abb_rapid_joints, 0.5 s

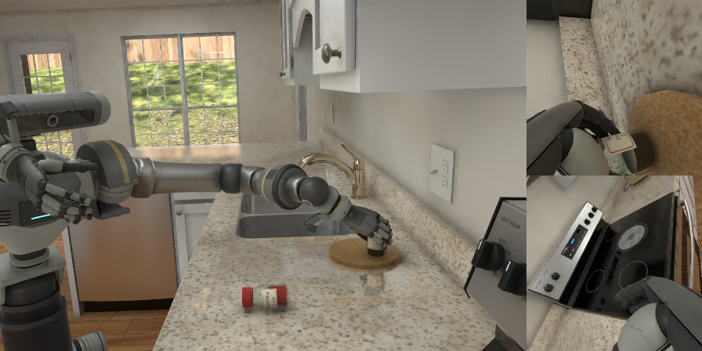R joints 111 39 -48 143 -121 93 -15, 529 -6 296, 37 90 -23, 80 -43 -42, 81, tips 13 -10 103, 18 89 104, 3 90 105, -11 90 102, -24 88 86. L joints 81 75 -53 85 36 -57 -2, 686 614 50, 4 72 -69, -100 8 4, 43, tips 12 -11 105, 18 -67 105, 3 -66 105, -10 -63 102, -23 -61 92. Torso joints 161. Camera 1205 -276 446, -70 68 -21, 71 71 -4
T_ROB_R: MoveAbsJ [110.6,38.6,-47.6,143.3,-121.1,92.7,-14.6], vmax, fine, tool0;
T_ROB_R: g_MoveTo 80.6;
T_ROB_R: Set_thumb [12.5,-10.3,103.3];
T_ROB_R: Set_index [17.8,89.0,104.3];
T_ROB_R: Set_middle [3.3,89.6,105.3];
T_ROB_R: Set_ring [-10.6,89.9,102.2];
T_ROB_R: Set_little [-23.7,87.8,85.8];
T_ROB_L: MoveAbsJ [80.6,75.3,-52.9,85.0,36.4,-57.4,-2.2], vmax, fine, tool0;
T_ROB_L: g_MoveTo 43.1;
T_ROB_L: Set_thumb [12.5,-10.8,104.7];
T_ROB_L: Set_index [18.0,-66.8,105.4];
T_ROB_L: Set_middle [3.4,-66.2,105.4];
T_ROB_L: Set_ring [-10.1,-63.0,102.3];
T_ROB_L: Set_little [-23.0,-61.0,91.7];
Set_torso [161.2];

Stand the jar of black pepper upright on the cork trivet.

T_ROB_L: MoveAbsJ [80.7,75.4,-52.9,85.1,36.4,-57.5,-2.2], vmax, fine, tool0;
T_ROB_L: g_MoveTo 60.1;
T_ROB_L: Set_thumb [12.8,-1.9,104.7];
T_ROB_L: Set_index [17.9,-77.2,105.4];
T_ROB_L: Set_middle [3.3,-76.5,105.4];
T_ROB_L: Set_ring [-10.1,-75.6,102.3];
T_ROB_L: Set_little [-23.0,-74.3,91.8];
